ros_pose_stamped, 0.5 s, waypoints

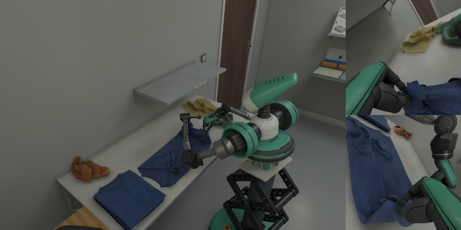R 446 41 118, 13 9 -99, 48 86 14, 0, tips 16 44 124, 17 60 126, 7 45 63, -10 43 56, -22 42 51. L 600 96 118, 18 -18 -97, -75 62 -26, 0, tips 15 -36 125, 17 -51 125, 6 -45 63, -10 -43 56, -22 -42 51. Base. Camera -568 1123 1170, 68 -51 -53, -62 -79 -2
right_pose: {position: {x: 0.4464, y: 0.0415, z: 0.1176}, orientation: {x: 0.253, y: 0.964, z: 0.061, w: 0.052}}
right_gripper: {position: 0.0000}
right_thumb: {thumb_x: 0.0160, thumb_y: 0.0436, thumb_z: 0.1242}
right_index: {index_x: 0.0166, index_y: 0.0600, index_z: 0.1255}
right_middle: {middle_x: 0.0067, middle_y: 0.0451, middle_z: 0.0629}
right_ring: {ring_x: -0.0101, ring_y: 0.0433, ring_z: 0.0557}
right_little: {little_x: -0.0218, little_y: 0.0418, little_z: 0.0509}
left_pose: {position: {x: 0.5997, y: 0.0964, z: 0.1184}, orientation: {x: -0.421, y: 0.898, z: -0.121, w: 0.044}}
left_gripper: {position: 0.0000}
left_thumb: {thumb_x: 0.0149, thumb_y: -0.0358, thumb_z: 0.1245}
left_index: {index_x: 0.0167, index_y: -0.0511, index_z: 0.1253}
left_middle: {middle_x: 0.0064, middle_y: -0.0449, middle_z: 0.0629}
left_ring: {ring_x: -0.0103, ring_y: -0.0431, ring_z: 0.0561}
left_little: {little_x: -0.0220, little_y: -0.0420, little_z: 0.0509}
base: {forward: 0.0000, left: 0.0000, turn_left: 0.000}

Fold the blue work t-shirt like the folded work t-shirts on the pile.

right_pose: {position: {x: 0.4203, y: 0.1064, z: 0.1802}, orientation: {x: 0.250, y: 0.964, z: 0.073, w: 0.057}}
right_gripper: {position: 0.0005}
right_thumb: {thumb_x: 0.0172, thumb_y: 0.0643, thumb_z: 0.1150}
right_index: {index_x: 0.0193, index_y: 0.0398, index_z: 0.1175}
right_middle: {middle_x: 0.0066, middle_y: 0.0452, middle_z: 0.0629}
right_ring: {ring_x: -0.0102, ring_y: 0.0430, ring_z: 0.0556}
right_little: {little_x: -0.0214, little_y: 0.0418, little_z: 0.0508}
left_pose: {position: {x: 0.5747, y: 0.1619, z: 0.1809}, orientation: {x: -0.405, y: 0.902, z: -0.140, w: 0.049}}
left_thumb: {thumb_x: 0.0168, thumb_y: -0.0579, thumb_z: 0.1163}
left_index: {index_x: 0.0202, index_y: -0.0300, index_z: 0.1154}
left_middle: {middle_x: 0.0064, middle_y: -0.0444, middle_z: 0.0632}
left_ring: {ring_x: -0.0107, ring_y: -0.0426, ring_z: 0.0557}
left_little: {little_x: -0.0216, little_y: -0.0418, little_z: 0.0511}
base: {forward: 0.0000, left: -0.0002, turn_left: 0.000}
